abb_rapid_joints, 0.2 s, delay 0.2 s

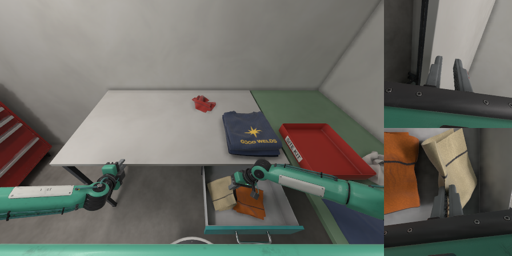R joints 41 56 -81 107 74 -48 43, 436 -208 724, -1 45 -89, -1 89 45, 5. L joints 65 70 -118 126 -27 -63 26, 500 344 851, 89 3 -46, 46 4 89, 20. Torso joints 676. Base. Head 0 45. Camera 135 0 1469, 71 0 -71, 0 -100 0
T_ROB_R: MoveAbsJ [41.2,56.3,-80.7,106.9,74.4,-48.3,43.4], vmax, fine, tool0;
T_ROB_R: g_MoveTo 4.6;
T_ROB_L: MoveAbsJ [64.9,70.0,-118.3,125.9,-27.2,-62.5,26.3], vmax, fine, tool0;
T_ROB_L: g_MoveTo 19.9;
Set_torso [675.9];
Set_base [0.0,0.0,0.0];
Set_head [0.1,45.0];

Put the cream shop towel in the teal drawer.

T_ROB_R: MoveAbsJ [35.4,57.7,-78.0,98.0,93.4,-40.6,20.1], vmax, fine, tool0;
T_ROB_R: g_MoveTo 6.5;
Set_base [-0.1,-0.1,0.0];
